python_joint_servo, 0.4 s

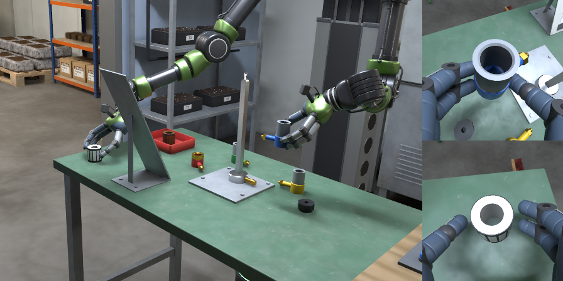R joints 24 31 38 66 -65 18, 739 -370 32, 77 0 -64, 0 -100 0, 56, tips 0 -37 145, 12 36 146, -12 36 146. L joints 19 1 107 63 -104 41, 557 195 184, 66 -38 -64, -50 -86 0, 31, tips 0 24 145, 12 -24 146, -12 -24 146. Torso joints 613. Base. Camera 1544 848 563, -70 -64 -32, -69 73 5
right.servo_j([0.425, 0.542, 0.670, 1.159, -1.129, 0.312])
right.gripper.move(0.056)
right.move_thumb(0.000, -0.037, 0.145)
right.move_index(0.012, 0.036, 0.146)
right.move_middle(-0.012, 0.036, 0.146)
left.servo_j([0.325, 0.017, 1.866, 1.100, -1.816, 0.716])
left.gripper.move(0.031)
left.move_thumb(0.000, 0.024, 0.145)
left.move_index(0.012, -0.024, 0.146)
left.move_middle(-0.012, -0.024, 0.146)
torso.move(0.613)
base.move(0.000, 0.000, 0.000)

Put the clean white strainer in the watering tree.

right.servo_j([0.424, 0.553, 0.643, 1.164, -1.122, 0.299])
right.gripper.move(0.044)
right.move_thumb(0.000, -0.027, 0.145)
right.move_index(0.012, 0.027, 0.146)
right.move_middle(-0.012, 0.027, 0.146)
left.gripper.move(0.017)
left.move_thumb(0.000, 0.013, 0.142)
left.move_index(0.012, -0.015, 0.144)
left.move_middle(-0.012, -0.013, 0.143)
